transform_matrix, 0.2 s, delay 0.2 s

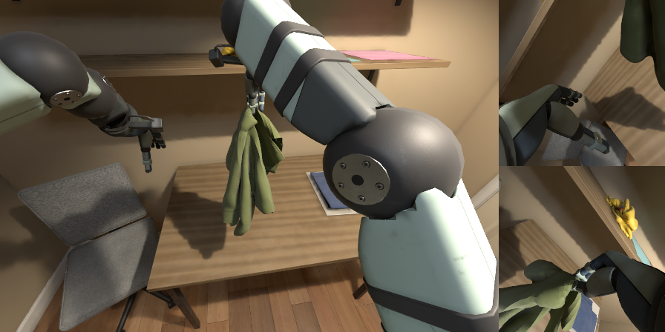R 592 -52 1342, 0 0 -100, 100 -1 0, 0, tips 13 29 105, 18 43 106, 4 40 106, -10 38 103. L 529 191 1255, 0 0 -100, -100 0 0, 81, tips 13 10 103, 18 -89 104, 3 -89 105, -11 -90 102. Base. Head -5 38. Camera 141 -6 1514, 78 -7 -62, -8 -100 0
right matrix: 0.009 1.000 0.000 0.592 1.000 -0.009 0.002 -0.052 0.002 0.000 -1.000 1.342; gripper: 0.000; thumb: 0.013 0.029 0.105; index: 0.018 0.043 0.106; middle: 0.004 0.040 0.106; ring: -0.010 0.038 0.103
left matrix: 0.000 -1.000 -0.002 0.529 -1.000 0.000 0.000 0.191 0.000 0.002 -1.000 1.255; gripper: 0.081; thumb: 0.013 0.010 0.103; index: 0.018 -0.089 0.104; middle: 0.003 -0.089 0.105; ring: -0.011 -0.090 0.102
base: 0.000 0.000 0.000
head: -0.085 0.662

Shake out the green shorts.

right matrix: 0.009 1.000 -0.001 0.593 1.000 -0.009 0.003 -0.052 0.003 -0.001 -1.000 1.342; thumb: 0.017 0.066 0.086; index: 0.015 0.022 0.095; middle: 0.004 0.029 0.099; ring: -0.010 0.038 0.102
left matrix: 0.000 -1.000 -0.003 0.530 -1.000 0.000 0.000 0.191 0.000 0.003 -1.000 1.255
